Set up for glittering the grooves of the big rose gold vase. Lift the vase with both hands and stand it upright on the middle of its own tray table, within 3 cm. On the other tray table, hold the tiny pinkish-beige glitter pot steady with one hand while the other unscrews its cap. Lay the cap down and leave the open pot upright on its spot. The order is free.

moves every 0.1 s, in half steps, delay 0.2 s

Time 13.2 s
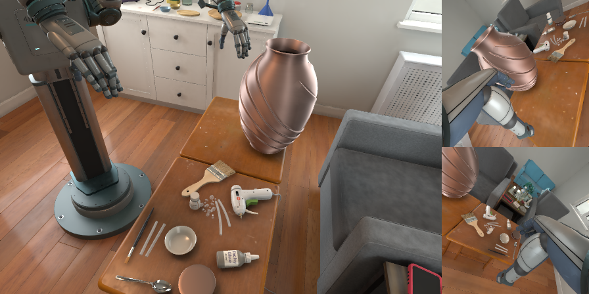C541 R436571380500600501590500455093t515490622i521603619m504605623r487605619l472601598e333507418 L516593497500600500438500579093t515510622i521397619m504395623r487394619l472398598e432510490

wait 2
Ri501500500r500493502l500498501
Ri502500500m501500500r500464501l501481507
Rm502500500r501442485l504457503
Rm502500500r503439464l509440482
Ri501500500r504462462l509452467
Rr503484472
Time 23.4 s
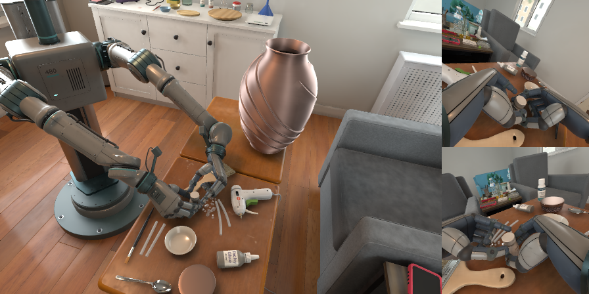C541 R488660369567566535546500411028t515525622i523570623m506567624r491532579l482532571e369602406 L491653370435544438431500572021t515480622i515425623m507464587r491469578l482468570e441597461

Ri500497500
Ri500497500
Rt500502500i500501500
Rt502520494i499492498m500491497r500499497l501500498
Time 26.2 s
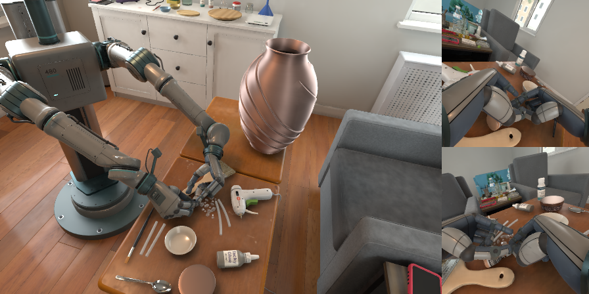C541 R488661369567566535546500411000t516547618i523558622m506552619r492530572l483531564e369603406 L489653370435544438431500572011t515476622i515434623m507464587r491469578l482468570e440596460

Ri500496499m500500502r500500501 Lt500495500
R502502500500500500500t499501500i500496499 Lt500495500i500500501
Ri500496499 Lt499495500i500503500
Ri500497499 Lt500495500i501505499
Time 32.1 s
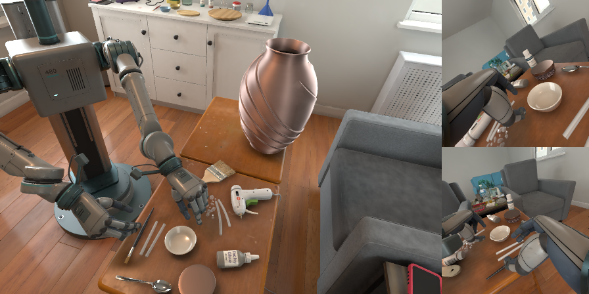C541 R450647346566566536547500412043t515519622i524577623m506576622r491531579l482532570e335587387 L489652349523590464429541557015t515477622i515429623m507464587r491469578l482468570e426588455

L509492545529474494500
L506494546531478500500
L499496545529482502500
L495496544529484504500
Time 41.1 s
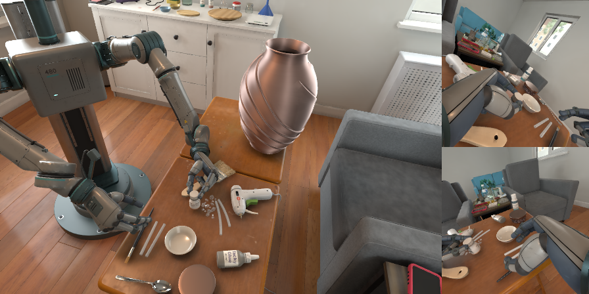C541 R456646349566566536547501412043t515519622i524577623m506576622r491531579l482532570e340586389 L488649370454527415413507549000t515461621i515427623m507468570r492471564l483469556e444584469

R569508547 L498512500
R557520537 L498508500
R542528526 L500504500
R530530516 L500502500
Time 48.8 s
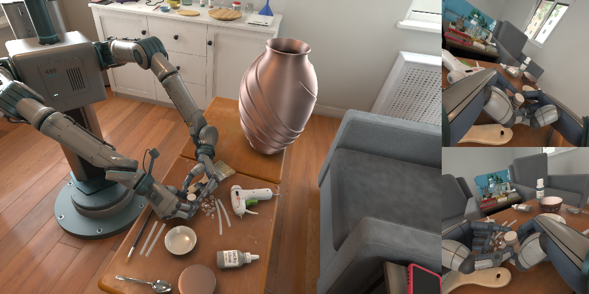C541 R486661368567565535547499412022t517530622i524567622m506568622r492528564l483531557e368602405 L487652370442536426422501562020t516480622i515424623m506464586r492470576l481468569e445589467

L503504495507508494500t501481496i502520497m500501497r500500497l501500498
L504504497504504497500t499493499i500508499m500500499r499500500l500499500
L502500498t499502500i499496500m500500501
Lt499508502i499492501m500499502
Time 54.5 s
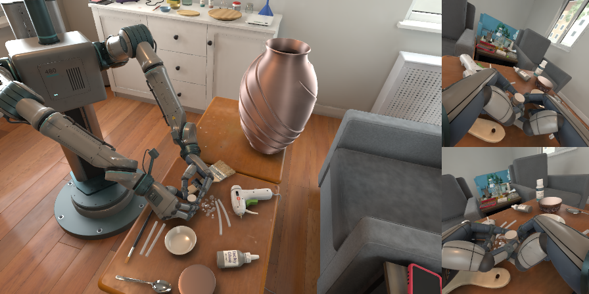C541 R486661368567566535547499412022t518531621i524568623m506569622r492528564l483531556e368602405 L487653367469546416406501535006t516470620i516431623m507467570r492472565l483469556e437578465

Rt501528488i498484496m500487496l500500502 L502500498500512500500t499504502i499500500m499498508l499499509
Rt502534483i498481494m499483493 L504500497500524500500t499502502m500499504r499498506l500500505
Rt503535482i498480494m499482493l501500501 L508498498498536500500m500500507l500500506e538532517
Rt503536482i497480494m499481493 L508498498500544500500m500498508r499498505l500500505e531546502
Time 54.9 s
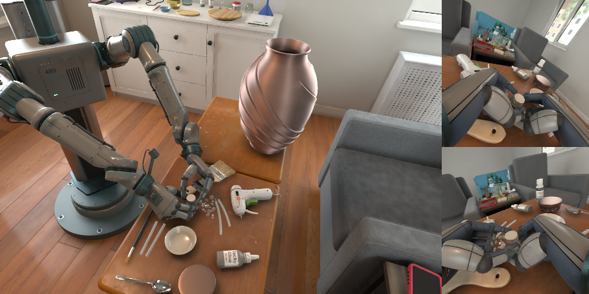C541 R486661367567566535547500411022t518531621i523567623m507569622r492529564l483531557e368602405 L487653367464546419408501540014t516476621i515428623m507466578r492471571l482469563e438579467

Rt503536481 L506500499502542502500r500499503e521550494
Rt502535482m499482493 L506502501502532502500t500499500m499499503
Rt501533484i499482495m500484494 L502504502500518500500m499499502r500500501l500499502
Rt501530486i499483495m500485495 L500502500500506500500
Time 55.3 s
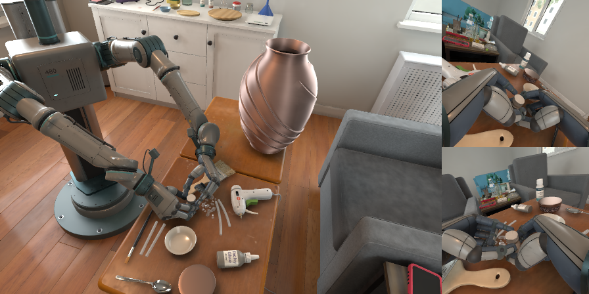C541 R486661367567566535546499411022t518531621i522567623m506568622r492529564l483531557e368602405 L487653367442546432424500565015t515477622i515428623m507464586r491469577l482469569e445587468

Rt500528488i499485496m500487496 L500502500500502500500
Rt500526489i498486496m499488496 Ll500499501
Rt499524490i498487497 L502502500
Rt499523491i498488497m500489497 Lt499495500i500504500
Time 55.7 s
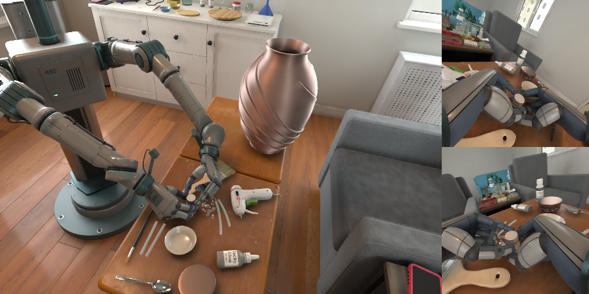C541 R486661368567566535546500411022t518530622i523567623m506568622r492529564l483531557e368602405 L487653368438546436428500569015t515476622i515429623m506464587r491469578l482468570e446591467

hold
Rt500527488i498486496m500487495 L500502498t500495500i500505500
Rt503540478i498478493m499480492 Lt501495500i501505500
Rt504544473i497475491m498477490 Lt500495500i501505500
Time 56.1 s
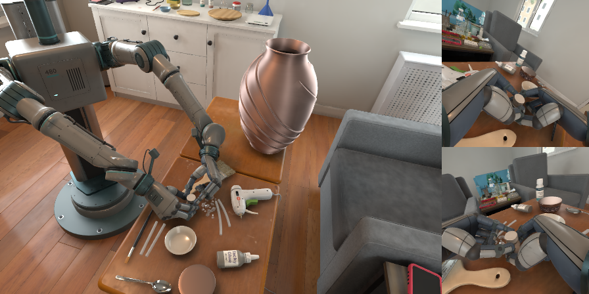C541 R486661368567566535546500411022t518530622i523567623m507569623r492529564l483531557e368602405 L487653368439546436428500569009t515472622i515432623m506464587r491469578l482468570e446591467

Rt504545472m498476489 Lt501485495i502516497m501501498r500500498l501500499
Lt504468484i506534488m501502496r500501496l501501497
Ri498475491 Lt507455471i510548475m501502496l502501496
Lm500502496r500501496l502501496
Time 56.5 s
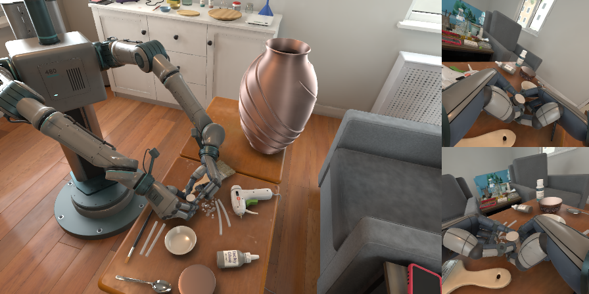C541 R487660368567566535547499411021t516531622i522566622m504568622r492529564l483531557e368602405 L487653368439546436428500569005t515469622i515435623m506464586r491469578l482468569e446591467

Lt507456472i510549473m500502496r500501496l502500496
Lt507458473i511550472m500502496r500501496l501500496
Li511551472m500501496r500501496l501501496
Lm500501496r500501496l501501496
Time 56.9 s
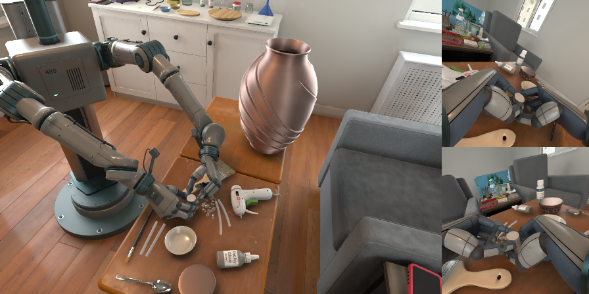C541 R487660368567565535547499412021t517531621i520566622m503568622r492529564l483531557e368602405 L487653368438546436428500569001t515466621i515433623m507467581r491470573l483469564e446591467

L502500498500498500500m500501496r500501496l500500496
L500500500500486500500m500501496r500501496
L498500500500470500500m500501496r500500496
Rt504544473 L496500501500460500500m500500496r500500496l500500499
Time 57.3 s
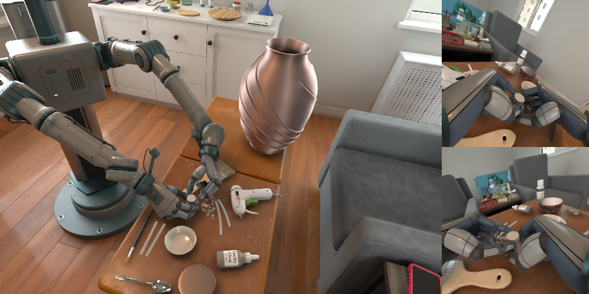C541 R487660368567565535547499412021t517531621i520567623m503568622r492529564l483531557e368602405 L487653368439546436428500569001t515466621i515433623m507468577r492471569l484470559e446591467

L494500499500456500500
L491502498500454500500
L494502499500452500500t507460475m500499498r500500497
Rt504543474i500473491m503475489 L496502499502452498500
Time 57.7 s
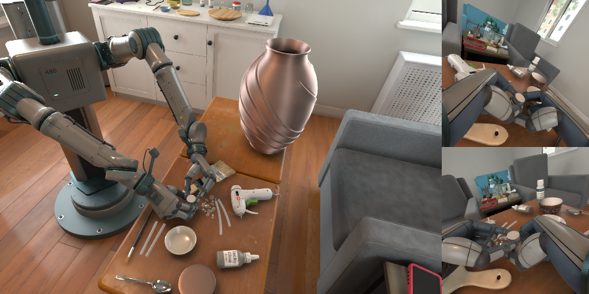C541 R487660368567565535547499412021t516532621i520567623m502568622r492529564l483531557e368602405 L487653368461545420410500544000t514465620i515433623m507468572r492471566l483469557e443581469

L499502496502456498500
L499504494500472498500t509463477
Rt500541474i498471490m494474488 Lt508466478i507528481
Ri497474490 Lt512465479i506525481
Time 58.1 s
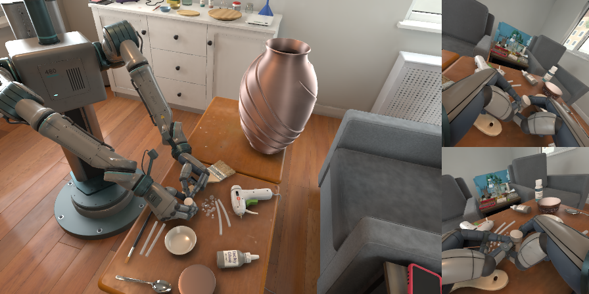C541 R486660366567565535546500411021t519532621i523567623m511570623r492529564l483531557e368602405 L486653368488546412401500514000t511459619i518454617m507467570r492472564l483469556e426575461

Rt505525483i496484494m498486493r500500499 Lt509475487i503513490r500499499
Rt505523485i495487495 Lt510474486i503513489
Rt506525483i500483493 Lt510473483i503513488
R502502500t506527481i501480492 Lt511471480i504515486
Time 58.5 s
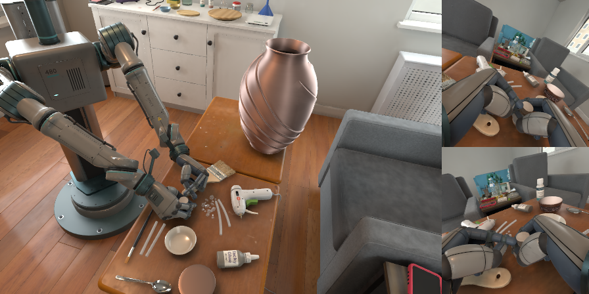C541 R486661368567566535547500412000t515550614i518557621m504554618r492529564l483531556e368602405 L486653367490546412401501512000t511445614i521470610m507467570r492471564l483469556e423576459

Rm500487493 Lt510470479i504513487r500500498
Lt509472480i504512488
Rt505529480i494480491m499484492 Lt508473481i503510489m501501498
Rt505530479i493479490m498483492 Lt507475483i503508492m501501498
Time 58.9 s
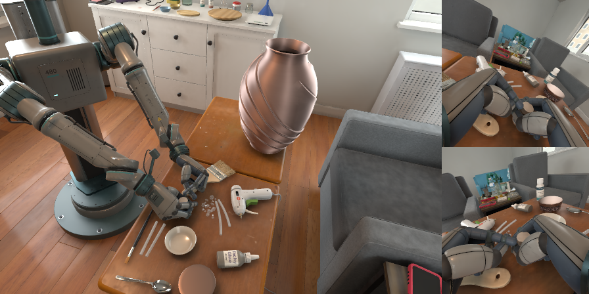C541 R486661368567566535547500412000t517551615i526554621m506553619r492529564l483531556e368602405 L487653367490546412401501512000t513445613i522473607m506466571r492471564l483469556e423576458

R500500500m498484492 Lt507476483i503505494m501500498
Rt504527483i496479491m498488494 L501498504t505481488i502499500m500500499r499500500l500500502
Rt504526483i496480491 L502494508t501504501i498478512m500499504r499499505e508490511
Rt502513493i498490496m499494497l500500501 L502488518t500532510i496457518m500498510r500500508l500499508
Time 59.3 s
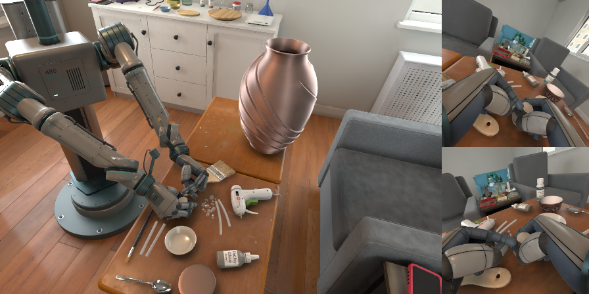C541 R486661368566566535547500412000t517551616i523555621m506552620r492529564l483531556e368602405 L487653367490546412401501512000t513443611i523475604m506466571r492471564l483469556e423576458

Rt499500500i500499500m499500500r500500499l500500499 L504480528t500540511i496451517m500498508r500498511l500498512
Rt499498499i500501500m498503500r500500499l501500500 L507476531500506500500t500534508m500498507
Rt499496500i500503501m499504500r500501500l501500500 L511476532500512500500t502519503i499481502m501498505r499498506l500499506
R500500500t498483503i501513501m500513501r500500503l500499504 L516484527500520502500t501506501i499496500m501499504l500499503
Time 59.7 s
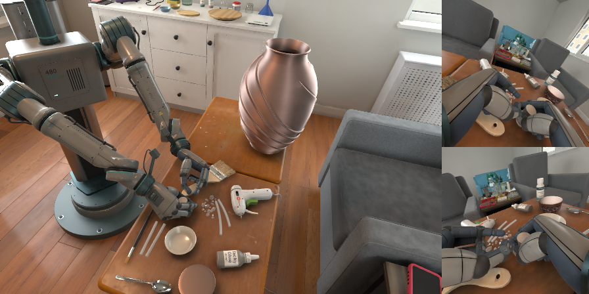C541 R486661368566566535547500412000t518551617i524558622m508553620r492529564l483531556e368602405 L487650371490546412401501512000t511463618i519441621m505464579r492470572l483469564e424572461

R500498500t497469505i501520500m500523502r499500504l500499507 L519492514500530502500i499501500m501500504l500500502
R502496500t498471504i500516500m500517502r499499508l500500506 L522496508500534502500t501500501i498502500m500500503
Rt499484502i499506499r499499507l500501509 L524498505500536502500t501499500m500500503
R500498500t500496501r500500506 L525498503498536500500e572544550
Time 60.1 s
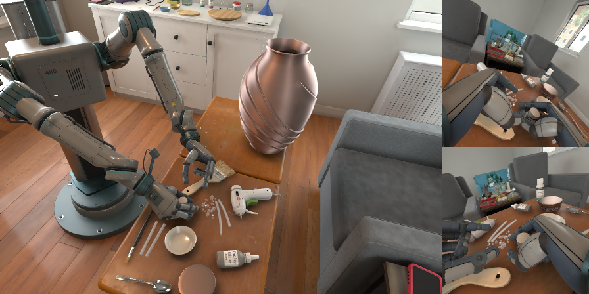C541 R486661368567566535547500412029t515529620i525574623m507571622r492529568l482530560e368602405 L490646377474546415404500529023t513482621i517423624m506463584r491468579l482468570e436569472

Rl500501505 L527500502498534500500t501499500i499501500e548546525
Rr500501502l500502504 L523502503500532500500t501499500
Rr500501502l500501502 L521502504502528500500m500501500
Rm500501500l500501502 L513502501502522500500
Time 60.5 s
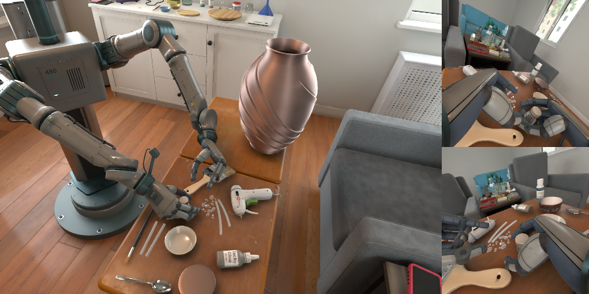C541 R486660368567566535547500412042t515519622i524576623m507575623r492529575l482531567e368601405 L494646377456545422413500550022t514481622i516424623m506463587r491468579l482468570e451577483

Rt500499500r500501501l500500502 L506502501500514500500t501499500i500501499
L504500501500508500500
L502500500
Li499500500
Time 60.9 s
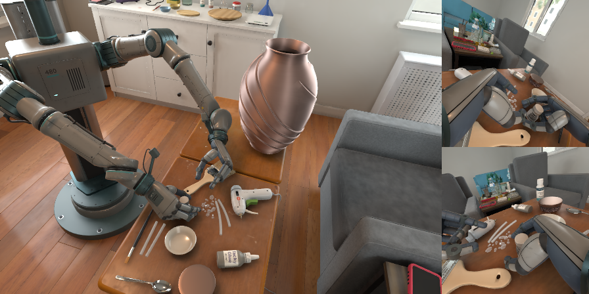C541 R486660368567566535547500412042t515519622i524576623m507576623r492531578l482532570e368601405 L497646378443545431423500564020t515480622i516426623m506464587r491468579l482468570e453584480

hold
hold
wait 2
L498498500
hold
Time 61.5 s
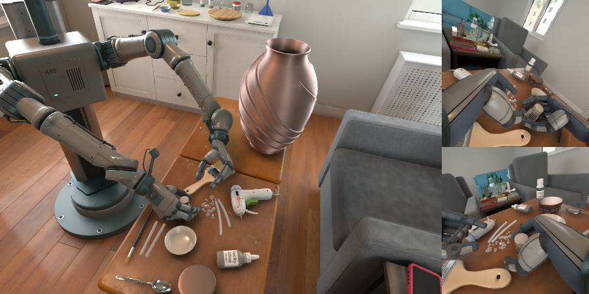C541 R486660368567566535547500412042t515519622i524576623m507576623r492531578l482532570e368601405 L497646378443546432423500564019t515479622i515426623m506464587r491468579l482468570e453584479

hold
hold
R498500498500502500500t500504500i500496500m500496500
R493500497500504500500t501512498i499495500m499494499r500500499l501500499
R487500495500506498500t500504500i500497500m500497500r500501500l501500501
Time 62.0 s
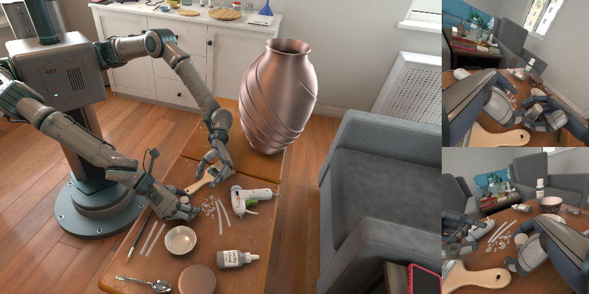C541 R486660368567566535547500412042t515519622i524576623m507576623r492531578l482532570e368601405 L497646378443546432423500564019t515479622i515426623m506464587r491468579l482468570e453584480

R480498492500510498500t501513497i499494499m499494498r500500499l501500499
R480498490500510500500t502525491i499486498m499486496r500499496l501500497
R484498493500510500500t500496501i500501501m500501501r499500500l500501501
R489500494i501505501
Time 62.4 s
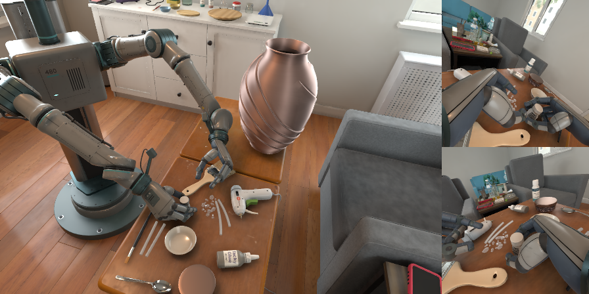C541 R484660366569565532542500409029t515527621i523571623m506571622r492531578l482532570e367597405 L497646378443546432423500564019t515479622i515426623m506464587r491468579l482468570e453584480

R491500498500504500500i501508501l500501502
L500500500
R500500500
hold
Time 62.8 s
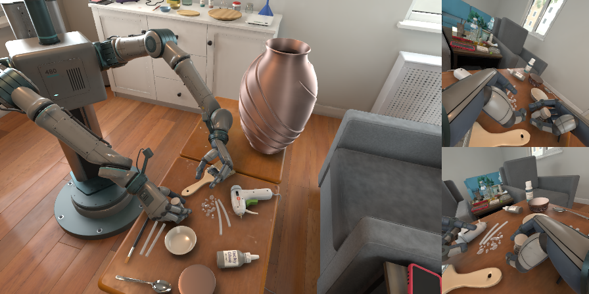C541 R481660365570565529538500407028t516527621i523570623m506570623r491531578l482532570e367593406 L497646378443545432423500564019t515479622i515426623m506464587r491468579l482468570e453584480

hold
hold
hold
R500500500
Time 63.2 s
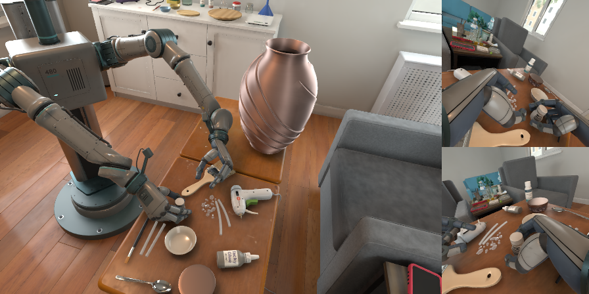C541 R481660365570565528537500407034t515523622i524572623m506572623r491531578l482533570e367593406 L497646378443546432423500564019t515479622i515426623m506464587r491468579l482468570e453584480

Rt500494500i500506500m500506500
hold
hold
hold
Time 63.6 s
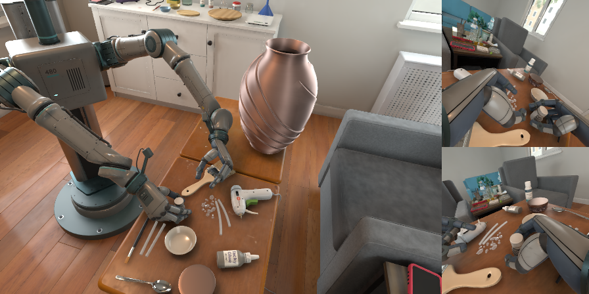C541 R481660365570565528537500407034t515523622i524572623m506572623r491531578l482533570e367593406 L497646378443546432423500564019t515479622i515426623m506464587r491468579l482468570e453584480

hold
hold
hold
hold
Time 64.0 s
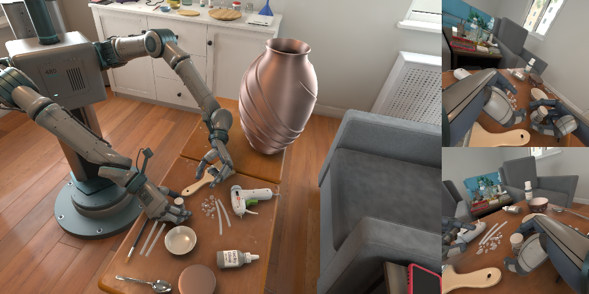C541 R481660365570565528537500407045t515518622i524578623m506578623r491531578l482533570e367593406 L497646378443546432423500564019t515479622i515426623m506464587r491468579l482468570e453584480

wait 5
Re497502495
Re495504495
Re494504493
R498500498500502502500e494502493
R496498499500504502500e492498493
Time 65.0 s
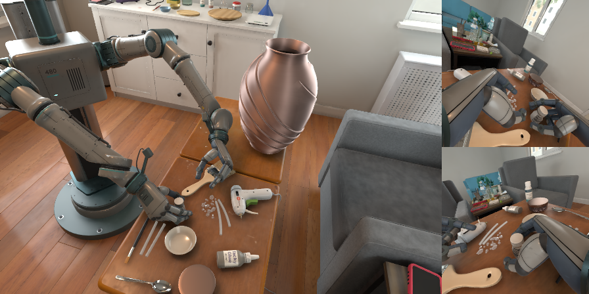C541 R481660365571565528537500407045t515518622i524578623m506578623r491531578l482533570e367593406 L497646378443546432423500564019t515479622i515426623m506464587r491468579l482468570e453584480

R494496499500510500500e491492494
R487496499500520500500e489484496
R485496499498526500500e492482500
R486502501500524500500
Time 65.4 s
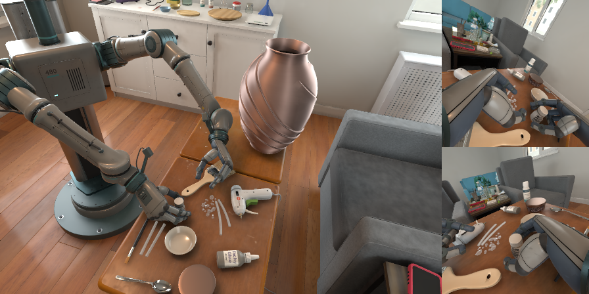C541 R480660365571565527535500406045t515518622i524578623m506578623r491531578l482533570e365593405 L497646378443546432423500564019t515479622i515426623m506464587r491468579l482468570e453584480

R490504500500518500500
R492506500500512500500
R496504501500508500500
R498502500
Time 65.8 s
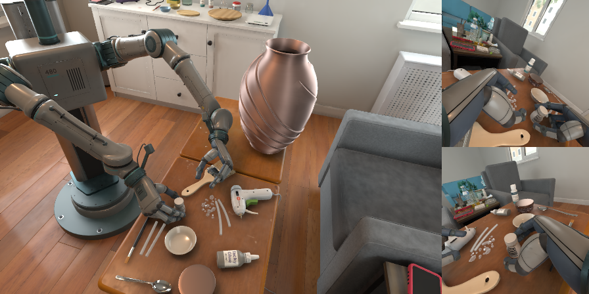C541 R477660364575565513517500401045t515518622i524578623m506578623r491531578l482533570e364590405 L497646378443546432423500564019t515479622i515426623m506464587r491468579l482468570e453584480

hold
hold
Rt500505500i500496500m500496500
Rt500512500i500488500m500488500
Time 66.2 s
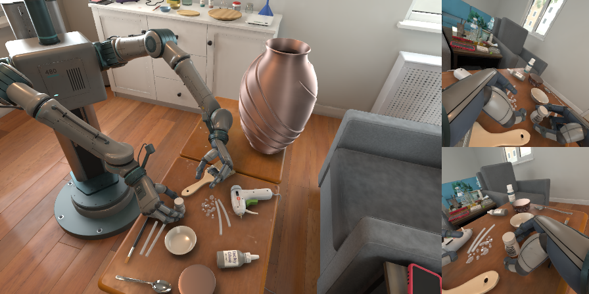C541 R477660364575565510513500401045t515518622i524578623m506578623r491531578l482533570e365589405 L497646378443546432423500564019t515479622i515426623m506464587r491468579l482468570e453584480

Ri500488500
Rt500510497i499495499m500495498r500500499l501500500
Rt502525490i498488497m499489495r501499496l501499497
Rt505540479i497480493m499480490l502499496
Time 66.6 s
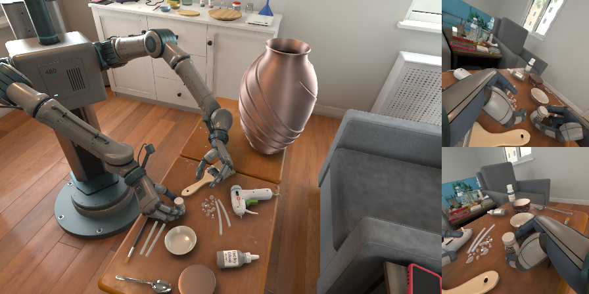C541 R477660364575565510513500401027t515526622i524569623m506568623r491531578l482533570e365589405 L497646378443546432423500564019t515479622i515426623m506464587r491468579l482468570e453584480

Rt506542476i497475492m499476489r500499496
R502498500i498475492m499476489r500499496l502500496
R502494502r500499496l501499496
R509492504500494500500t506540477r500499496l501499496
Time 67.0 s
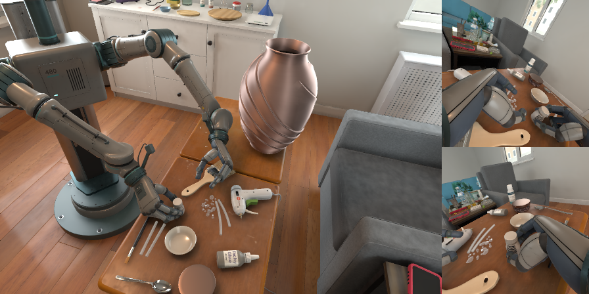C541 R477660364575565510513500401023t515530621i522568623m505568622r492530574l483532566e365589405 L497646378443546432423500564019t515479622i515426623m506464587r491468579l482468570e453584480

R517488505500488500500t505536480i495477492m504482492r500499496l501499496
R524492507500480500500t504532484i495480494m505485494r500499496l501500496
R529500510500472502500t502528487i496483495m504488495r500499496
R531506512500468502500t501525489i498485496m502489495r500499496l500500498
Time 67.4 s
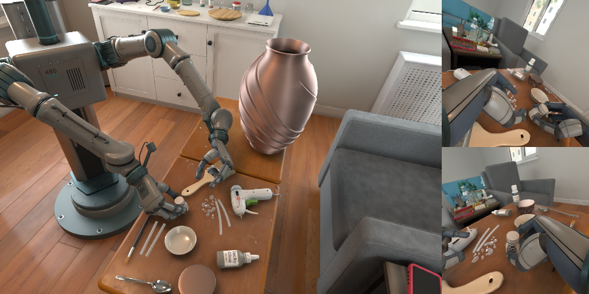C541 R479659365575565513518500402020t516531621i525568623m501565621r492529570l483530561e365590406 L497646378443546432423500564019t515479622i515426623m506464587r491468579l482468570e453584480

R533498513500468498500t500519493i498488497m501492497r500500496l500500498
R529496512500474498500t499513496i498490498m501494498r500500496
R519504510500482500500
R509512504500492500500t501515495
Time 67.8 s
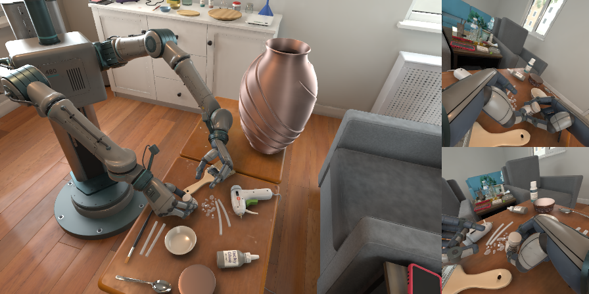C541 R486658368569565531541500409022t515530621i525568623m505567622r492528566l483531557e372594413 L497646378443546432423500564019t515479622i515426623m506464587r491468579l482468570e453584480

R502512500t502519494i498490498m501492497
R500508500t503522491i497488497m500490496e498508488
R500508500t504528488i497484496m500487495e492504489
Rt504531486i497482495m500485494
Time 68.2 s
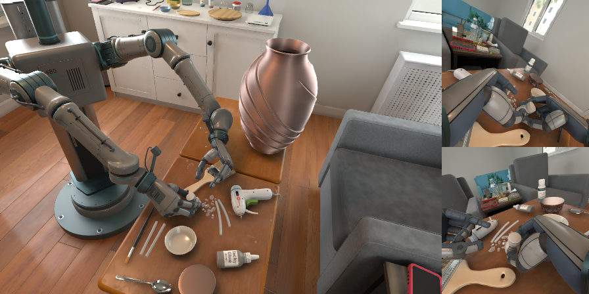C541 R487660369567565535547499411023t515529621i525568623m506567622r492528565l483531556e375598415 L497646379443546432423500564019t515479622i515426623m506464587r491468579l482468570e453584480

R500508500t504533483i497480494m500484493
Rt503533484
Rt503531485i496481494m499485494
Rt503529487i496482495m500486495
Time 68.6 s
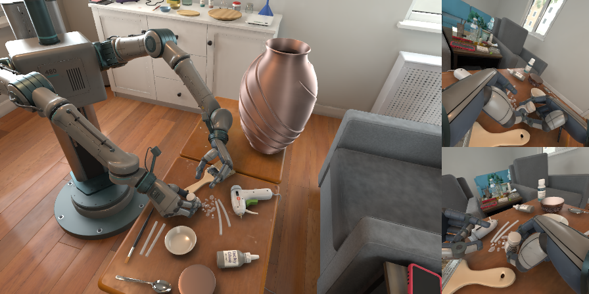C541 R487660369567565535546499411022t516530621i525567623m506566622r492528565l483531556e374599413 L497646379443546432423500564019t515479622i515426623m506464587r491468579l482468570e453584480

Rt502527488i497483495m500488495
Rt502525489i498484496m500489496e493506485
R500508500t501524490i498485496
Rt501523490m500490496e490508484
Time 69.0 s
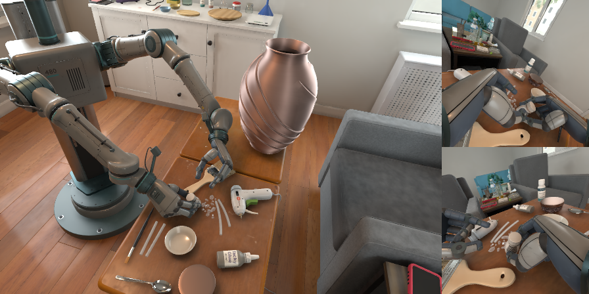C541 R487660369567565535547499411022t516530621i524568623m506566622r492528565l483531556e374599413 L497646379443546432423500564019t515479622i515426623m506464587r491468579l482468570e453584480

R500508500t501522491i497486496
Re490508484
Rt501526489i497485496m500489496
Rt502530487i497482495m500487495e491508488
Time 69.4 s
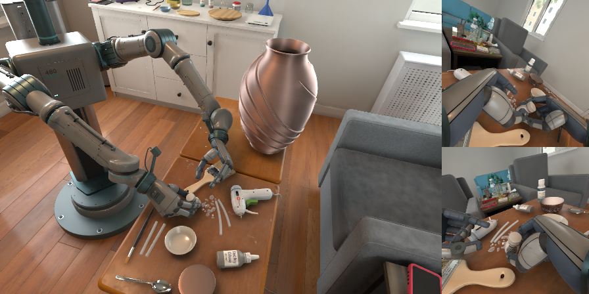C541 R487660369567565535546499411022t516530621i524567623m506566622r492528565l483531556e372600410 L497646379443546432423500564019t515479622i515426623m506464587r491468579l482468570e453584480

R500508500t503532484i497480494m500485494
Rt502532485e492508489
Rm500486494
Rt502531485i497481494
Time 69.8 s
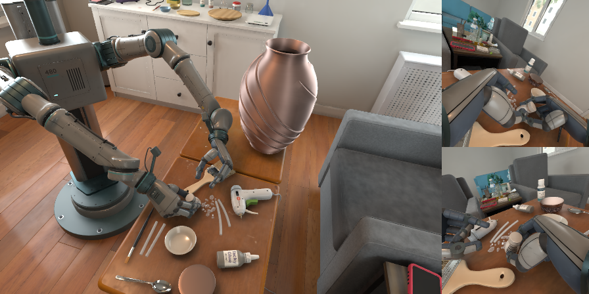C541 R487660369567565535546499411022t516530621i524568623m506566622r492528565l483531556e370601408 L497646379443546432423500564019t515479622i515426623m506464587r491468579l482468570e453584480

Re492508491
Rt501530486i498482495m500487495
Re490510490
R500508500
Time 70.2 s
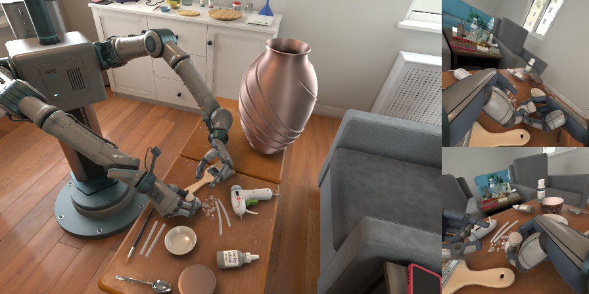C541 R487660369567565535546499411022t516530621i523567622m506566622r492528565l483531556e369601406 L497646379443546432423500564019t515479622i515426623m506464587r491468579l482468570e453584480

R500506498500500502500
R498500498496500509500t501529487m499488495e500494502
R496496499490500519500t501528487i497483495
R493494497488500523500t501527488
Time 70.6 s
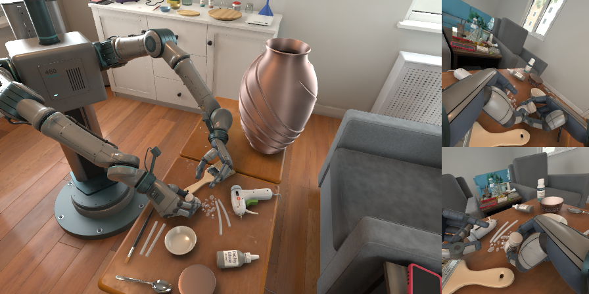C541 R487660369566566535546500411022t516530621i525567622m506566622r492528565l483531556e368602405 L497646379443546432423500564019t515479622i515426623m506464587r491468579l482468570e453584480

R493496497488500521500t502524490i497486496m500490496
R495500497491500514500t502515495i497491498m501494498r500500497l500501500
R500504500495500507500t502509498i498494499m501497500
R502506502t502508498i498494499m501497499r500501498
